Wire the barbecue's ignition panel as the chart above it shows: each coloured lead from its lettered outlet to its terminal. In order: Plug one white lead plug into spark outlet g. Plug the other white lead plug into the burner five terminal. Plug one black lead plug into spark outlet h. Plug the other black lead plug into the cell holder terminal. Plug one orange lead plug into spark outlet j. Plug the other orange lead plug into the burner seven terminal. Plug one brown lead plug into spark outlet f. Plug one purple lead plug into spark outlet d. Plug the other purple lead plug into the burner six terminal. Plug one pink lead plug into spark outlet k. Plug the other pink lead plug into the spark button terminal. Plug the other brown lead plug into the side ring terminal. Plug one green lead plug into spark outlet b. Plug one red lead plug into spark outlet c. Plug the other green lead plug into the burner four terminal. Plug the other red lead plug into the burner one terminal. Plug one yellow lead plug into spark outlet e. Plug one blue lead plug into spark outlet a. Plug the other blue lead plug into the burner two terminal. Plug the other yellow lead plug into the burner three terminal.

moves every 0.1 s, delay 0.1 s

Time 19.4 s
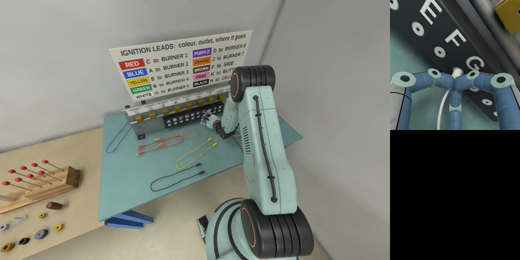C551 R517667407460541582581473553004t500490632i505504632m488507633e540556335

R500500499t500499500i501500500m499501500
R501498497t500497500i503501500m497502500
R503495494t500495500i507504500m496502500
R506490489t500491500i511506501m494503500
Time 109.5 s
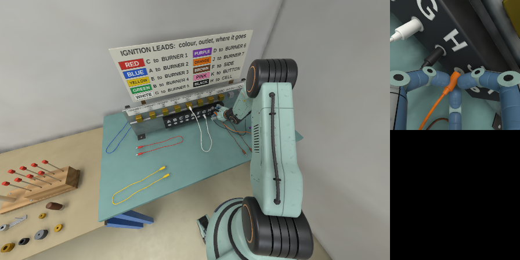C551 R536667415467561572578474557016t500484632i513508632m485509633e550551332

R503503492515499510500m499500500
R504503491515499509500i501500500
R502501494510499505500i499500500
hold
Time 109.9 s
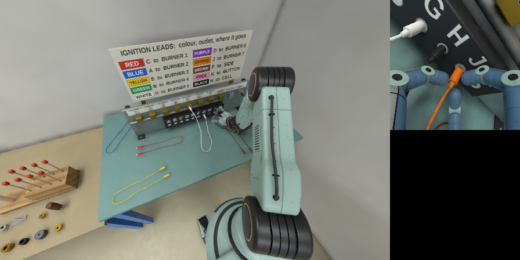C551 R537667413460542581580473553020t500482633i516509633m485509633e555558335

hold
hold
Rt500504500i495497500m504498500
R501501499t500505500
Rt500505500i495497500m504498500
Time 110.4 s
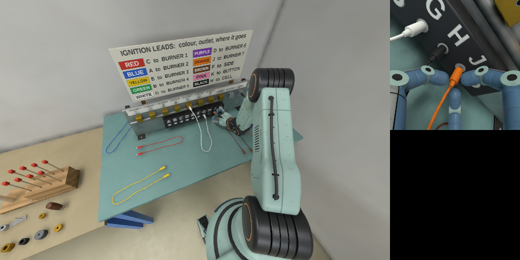C551 R537667413460542582580473553015t500484633i513508633m486508633e555558336

R500500500t500505500i495497499m505498500
R499500502t500504500i495497500m504498500
Rt500504500i495497500m504497500
R499500502t500499500i496497500m500499500
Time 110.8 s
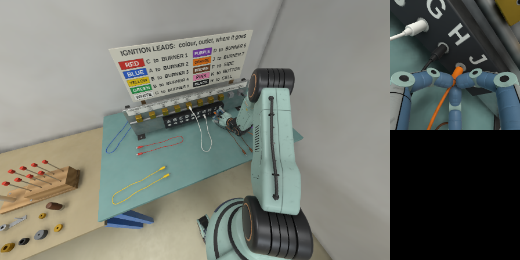C551 R537668413460542582580473553004t500489633i507504633m490506633e555558336

R498499504t500504497i496497496m505497496
R498499506t500510493i489494490m513493490
R497500506t500508495i492496493m511495493
R497500507t500507496i493496495m509495494
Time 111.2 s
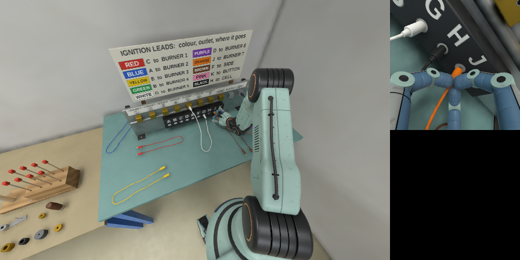C551 R537667414460542581580473553004t500489633i506503632m490505633e555558336

R497499509m510495494
R496499510
R495500511501500501500
R496500509t500508495i492495494m511495493
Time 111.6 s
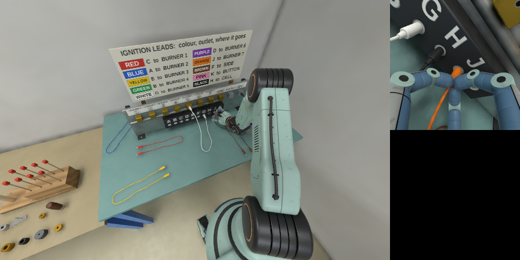C551 R537667415460542581580473553004t500489633i506503632m490505633e554559336

hold
Rt500509495i491495493m512494492
hold
Rt500510494i489494492m513493491
Rt500508496i492495494m511494494
R497500505t500503499i497498498m504498498
R499500501t500499500i501500500m499500500
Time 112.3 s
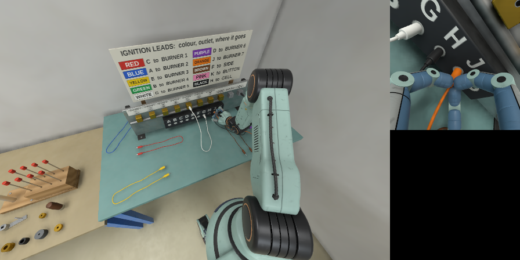C551 R536667415460541582580474553004t500488632i506503632m489505633e554559337

R499500500t500496500i503502500m497502500
R499500499t500499500i501500500m499500500
R501498497t500498500i502501500m498501500
R503495494t500494500i507504500m495503500
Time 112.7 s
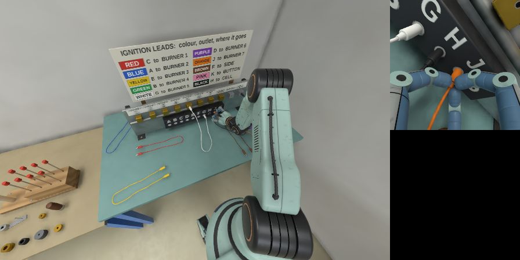C551 R537667414459541582580473553007t500487632i507504632m488506633e555558336

R506490489t500492500i510506500m493504500
R510486483499501500500i509505501m495504500
R524484476495505501500
R538485471490510502500i503502501
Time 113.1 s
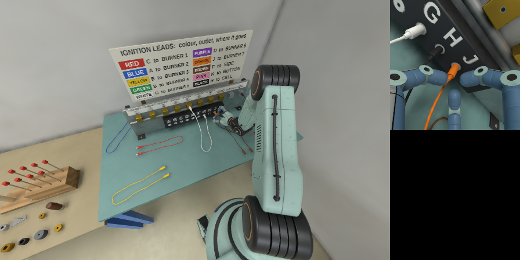C551 R540662408461542582581474552024t500479632i516509632m482510632e557551331

R549488472485515502500
R554492477482518503500
R555496482481519503500
R556498484482521503500
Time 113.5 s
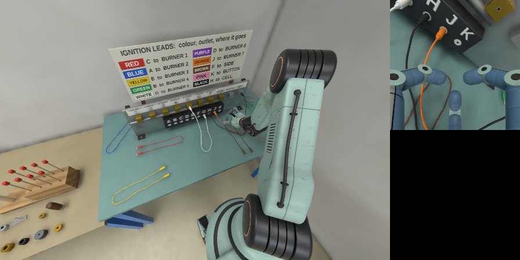C551 R562658397477558578592488537026t500479632i518511633m482511632e563538320

R556499485484522502500
R556500486485523501500
R556501488485524500500
R555502489486524500500
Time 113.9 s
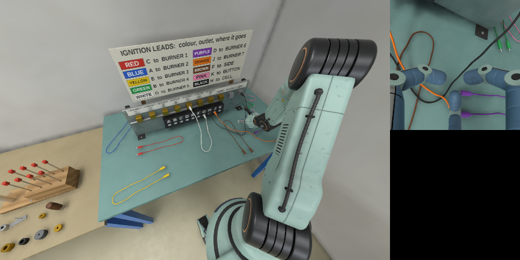C551 R587658390498575566600496507026t500479632i518511633m482511632e567533314

R555503490488525499500
R555504490489526498500
R554505490490526497500
R554506491491526496500
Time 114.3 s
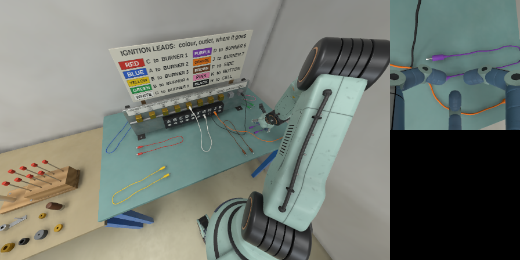C551 R611660385520585549596493472026t500479632i518511633m482511632e572535314

R554507492492526495500
R554507493493527494500
R553510494494527492500
R550515494495525491500
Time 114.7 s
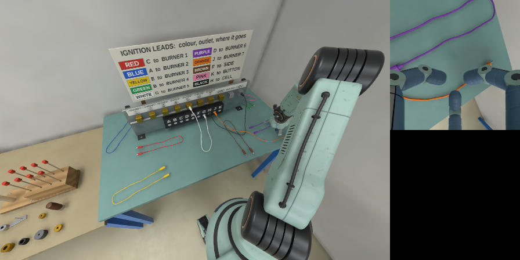C551 R634664380541587527578483440026t500479632i518511633m482511632e578543319

R538519496496517494500
R525520497498509497500
R512513498499504498500
R504505500
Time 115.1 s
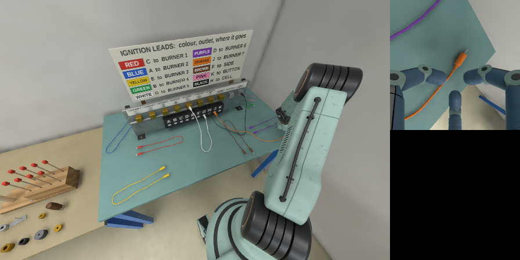C551 R648672377551585513562474426026t500479632i518511633m482511632e583552323

hold
hold
R493491497500499499500
R485483494500498499500
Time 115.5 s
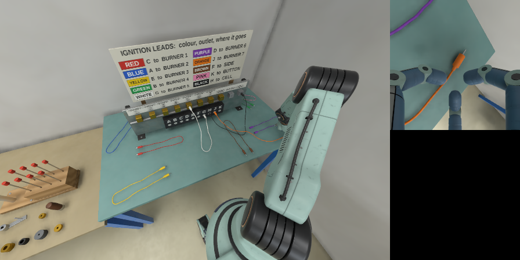C551 R648672377552585512561474426026t500479632i518511633m482511632e582551323

R474484491500496498500
R465490488499494496500
R462495487498493496500
R461499486498493498500
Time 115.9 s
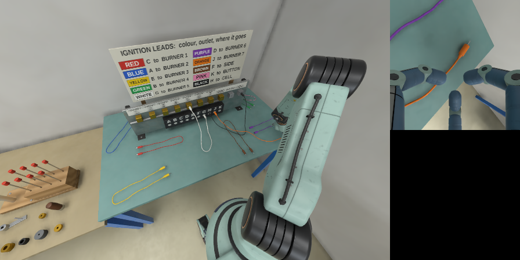C551 R636666373554582516565470430026t500479632i518511633m482511632e574542320

R461501485499492499500
R460503485500491500500
R461505486500491501500
R461506486500491502500
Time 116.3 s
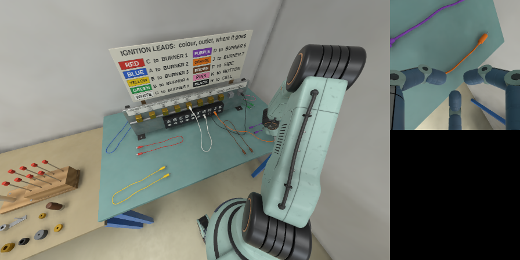C551 R619666367553582522573469439026t500479632i518511633m482511632e565537318

R462507485501491503500
R464509486501492504500
R470512489499493504500
R479513493498495503500
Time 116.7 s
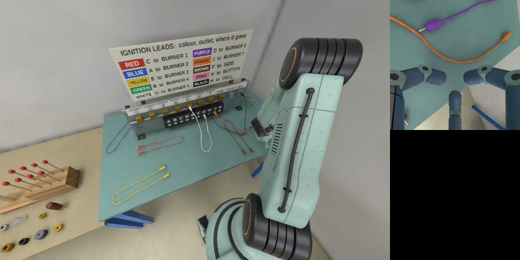C551 R603669361547583530582473449026t500479632i518511633m482511632e560535318

R490509496
R497503499500499501500
hold
hold
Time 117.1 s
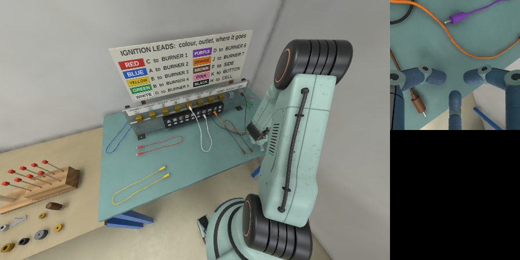C551 R598672360544585530584474452026t500479632i518511633m482511632e560535318

hold
B500497500
B500492499
B499486499
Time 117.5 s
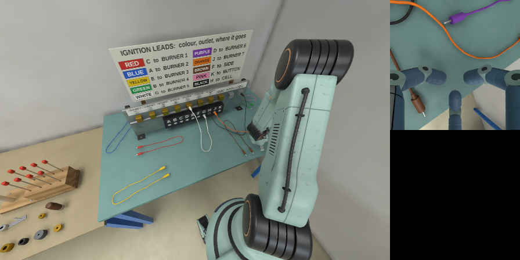C551 R599672360544585530584474452026t500479632i518511633m482511632e560535319

B499481498
B499477498
B499473497
B499469497
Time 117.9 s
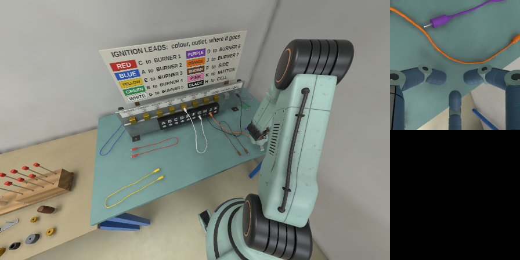C551 R599672360544585530584474452026t500479632i518511633m482511632e560535319

B498466497
B498464497
B498464497
B499465497
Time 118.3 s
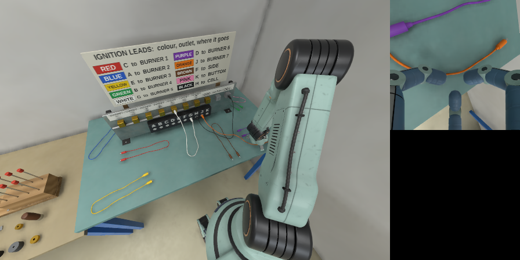C551 R598672360544585530584474452026t500479632i518511633m482511632e559535318

B499465497
B498467497
B498469497
B499473497
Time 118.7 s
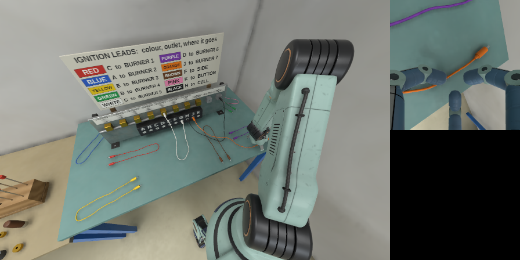C551 R598672360544585530584474452026t500479632i518511633m482511632e559536318

B499477498
B499483498
B500488499
B500493499
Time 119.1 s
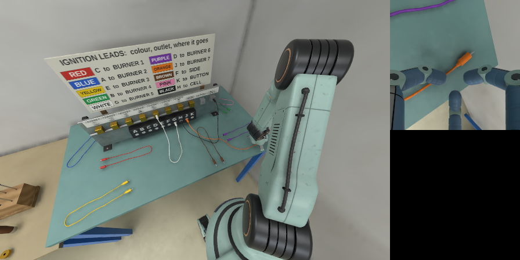C551 R598672360544585530584474452026t500479632i518511633m482511632e559536318

hold
hold
hold
hold
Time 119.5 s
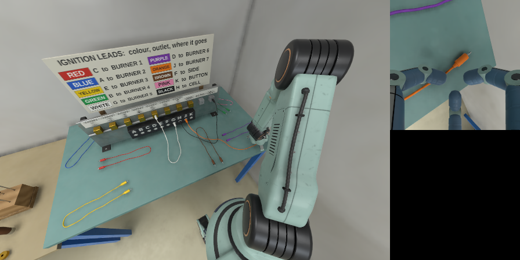C551 R599672360544585530584474452026t500479632i518511633m482511632e560535319

hold
R512506508500498500500
R522511515500496500500
R522514514499495500500
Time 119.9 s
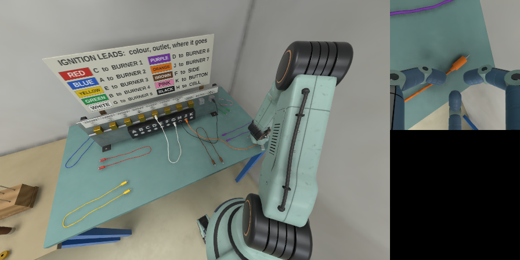C551 R603675363543585531585474455026t500479632i518511633m482511632e564538320

R515513510500495500500
R508513505500497500500
R503512503
R501509501
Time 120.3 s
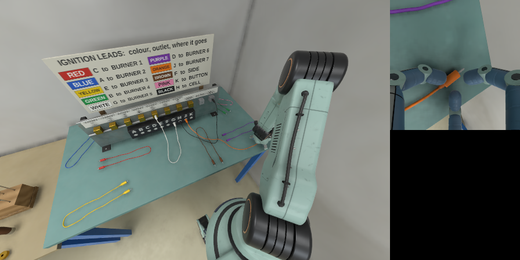C551 R607681366541585533587474459026t500479632i518511633m482511632e568544324

R500506500t500501500i499500500
R500504500t500503499i496498498m503498498
Rt500505500i496498500m504498500
R501503500i496497500
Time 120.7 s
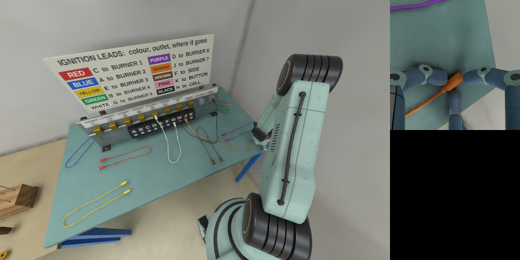C551 R607682366541585533587474459021t500481632i516509632m484510631e568545325

R501503500t500503501i497498501m503498501
R501503500t500503501i496497500m503497501
Rt500504500i500500501m503497500
R501501500t500499500i501500500m504497500
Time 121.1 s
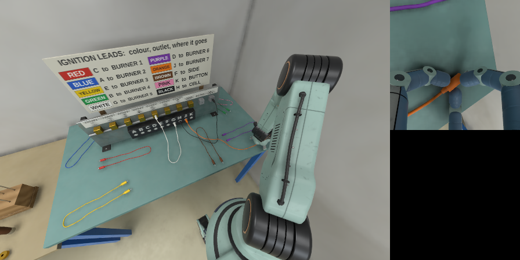C551 R608682367541585533587474459014t500485633i514508632m487508633e568545325

R500497500t500500499i498499499m501499499
R501493500t500503498i494497497m504497497
R500489500
R500486500
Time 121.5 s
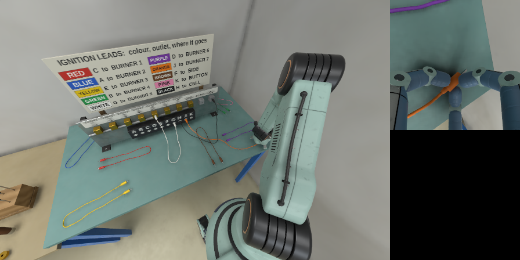C551 R608680366541585533587474459010t500485632i510506631m489507632e567543323

R500484500t500504498
R500483499m505496496
R500484499t500505497i498498499m506495495
R500490500
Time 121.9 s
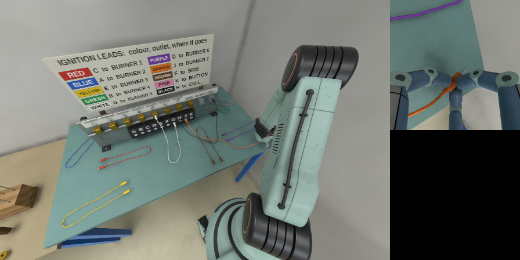C551 R608673366541585533587474459009t500486632i509505630m489508632e566538319

Rm506494495
Ri499500500
hold
R499498500
R493491500500497499500
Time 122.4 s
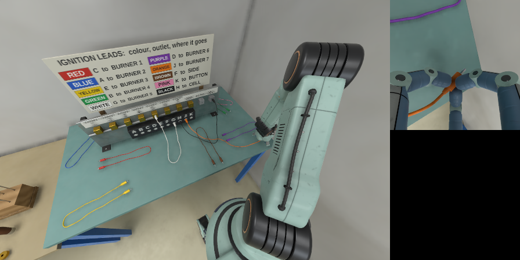C551 R608672366541585533587474459009t500486632i508505630m489508632e565537318

R484482500500494497500
R468477501499488495500m505493494
R454477502497483493500
R447480503496481493500t500505497m506492494
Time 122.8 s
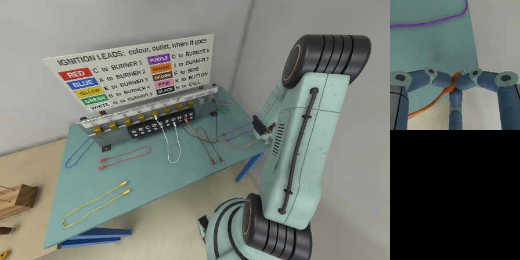C551 R597664367541583537590468471009t500486632i508505630m489508633e556529313

R446483504496480493500t500506496i498499499m507492493
R445485504496480493500t500507496i497499499m508491492
R445487503497480493500
R445488504498480494500
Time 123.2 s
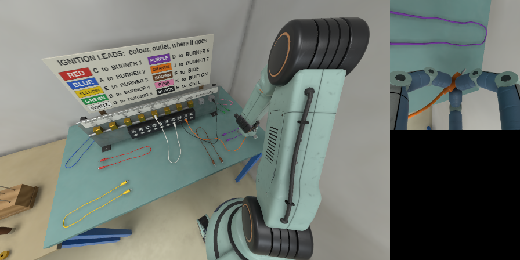C551 R574656369538581545590457500008t500486632i508505629m489507632e543524307

R444489505498480494500t500507495
R444489505498480494500
R444489505498480494500
R444490506499481494500m508490491
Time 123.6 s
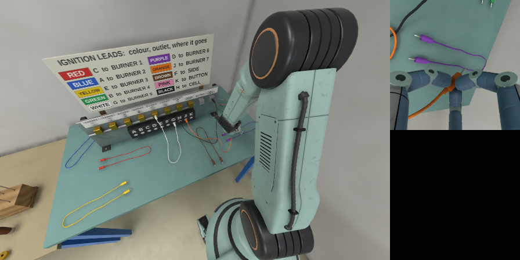C551 R549651371532579553581449528008t500486632i508505629m489507632e534522302

R445491507500482494500
R444491508501482494500t500506496i500500501m507491492
R444491508501483495500t500505496i502501502m506492493
R444492509501484495500t500506496m506491493
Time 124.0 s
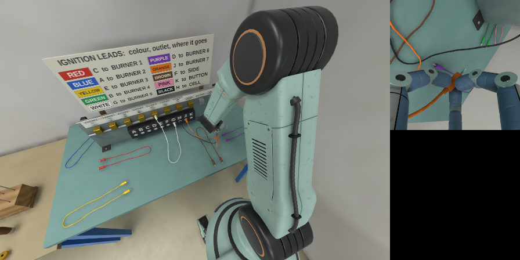C551 R525647374524576560565441548008t500486632i508505629m489507632e525522299

R445493511502485496500i500500501m507491492
R446493514503487497500i501501501m506492493
R447494516503488497500i500500501m507491493
R447495520504490499500t500507495i499499500m508490492
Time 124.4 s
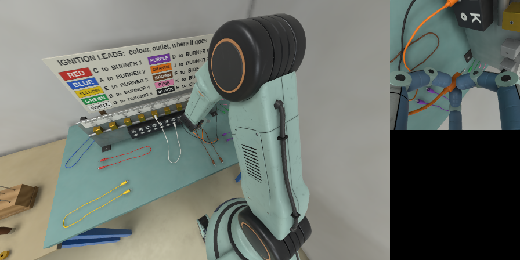C551 R501644380516573567550436558009t500486632i509505630m489507632e516525300

R452497524505493502500t500506496m507491493
R464498525504496503500t500507496m508490492
R478500522503499503500t500508495i498498499m508490491
R490500514
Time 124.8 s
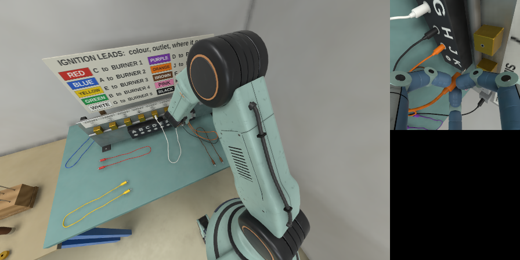C551 R483643390509569572546433559009t500486632i509505630m489507632e510531304

Rt500506496i499500500m507491492
R500499500501499500500i501501501m506492493
hold
R500500500
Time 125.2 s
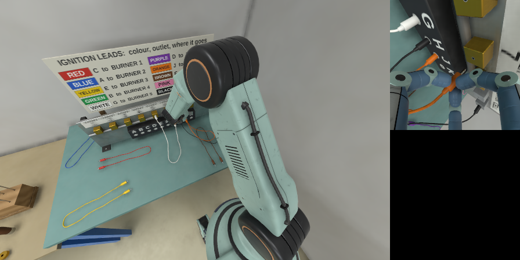C551 R481643392508568573546433558009t500486632i509505630m489507632e509531304

R499500501500500501500
R496499505500498503500
R493498509500497504500
R494499508
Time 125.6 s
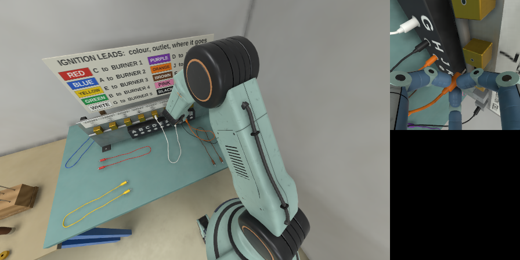C551 R480643393505568573547434559009t500486632i510506631m489507632e510531305

R496500505500499501500
R498500504
R499500504
R499500505
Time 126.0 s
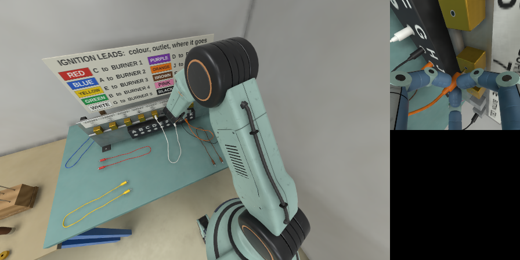C551 R478643396503568573547435559009t500486632i510506631m489507632e510532306

R498500504
hold
R499500502i499499500m507492493
Rt500507496i498498499m508491493
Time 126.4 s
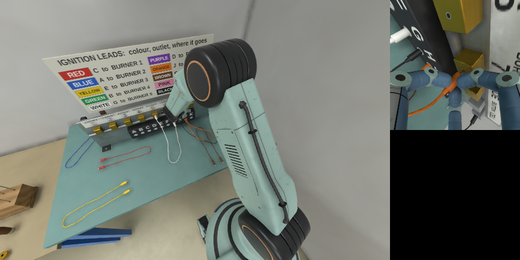C551 R477643397503568573547435559010t500486632i510506631m488507632e510533306

Rt500508495i497498498m509491492
Rt500507495
R499500504501499501500
R498500506502499501500i498498500
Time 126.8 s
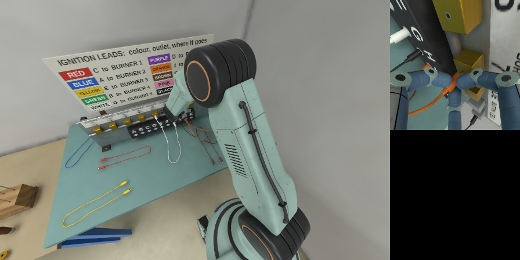C551 R477643397503568573547435559009t500486632i509505630m488506632e510533307

R497499506502499500500
R498500504
R498500504
R499500504t500506496i500500501m507494494
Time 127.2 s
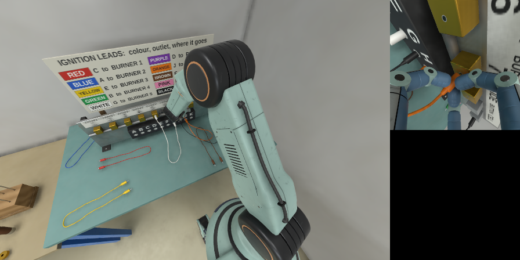C551 R477643398502567574547434559009t500485632i508504630m488506632e509534307

Rt500502499i500500501m503498498
R499500503t500499500i501501500m499501500
R499500502t500497500i503502500m498502500
hold
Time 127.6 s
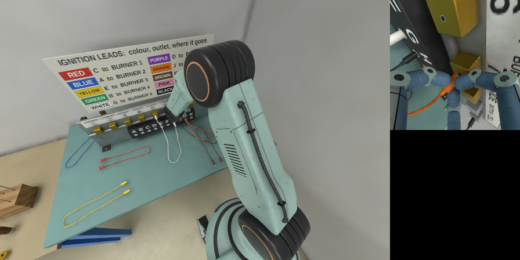C551 R477643399501567574547434559010t500484632i508504630m487506632e509534307

hold
Rt500501500
R500500499t500501500
R501500498501500501500i503502501m499501500
R503500496506498502500i504502502
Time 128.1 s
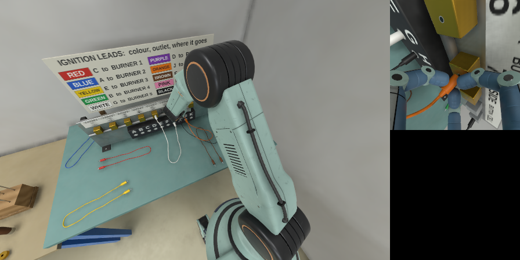C551 R477643399501567574547434559014t500483632i510506630m485507632e509533307

R504501494512495504500
R503501493514493506500
R502501493514493506500i501501501
R502501493515493506500
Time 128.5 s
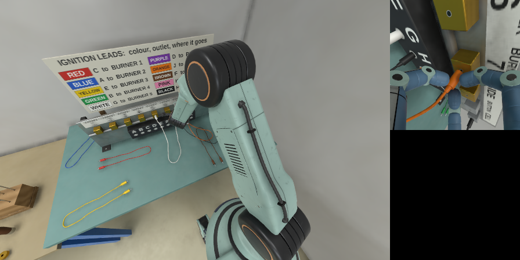C551 R478642396491553584547428551017t500483632i514508631m485508632e510534308

R502501494514493506500
R501501496509496504500
hold
Ri501501501
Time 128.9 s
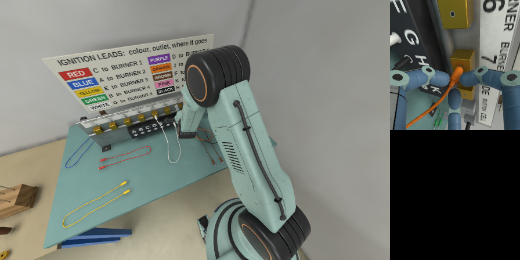C551 R478642394482539590549424542018t500483632i514508632m485508632e509537311

hold
Rm500501500
Rt500505500i496498500m504498500
hold
Ri496497500m504498500
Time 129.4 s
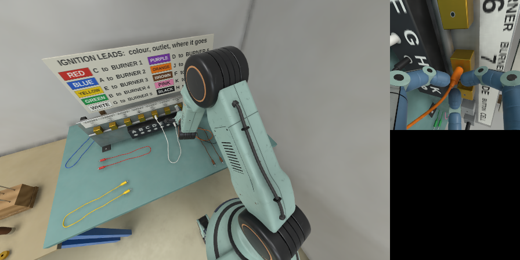C551 R478642394482538591549424542012t500486632i513508633m487507632e509537311

Rt500504500i496497500m504498500
R500499501t500504500i496497500m504498500
R499499502t500504500i495498500m504498500
R499500503t500499500i495498500m500501500
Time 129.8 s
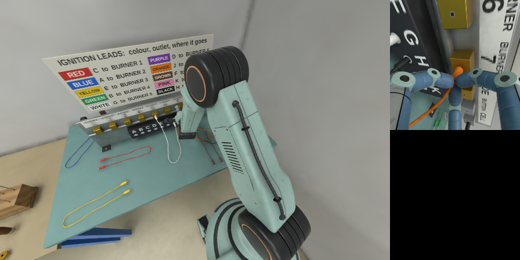C551 R478642395482538591549424542004t500490633i508504633m490506633e509537311

R498500504i495498500m499500500
R498500506t500505497i494496495m507495495
R498500506t500505498i497498496m506496496
R497500507i497498496
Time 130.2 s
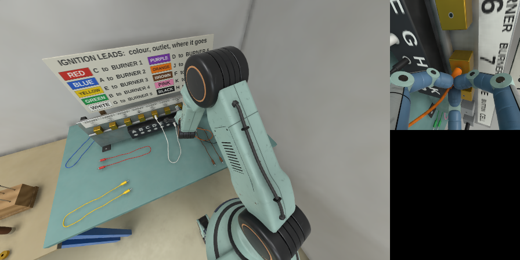C551 R478642395482539591549424542004t500489632i505503632m489506633e509537312

R496500509
R496500510
R496500511
R497500509
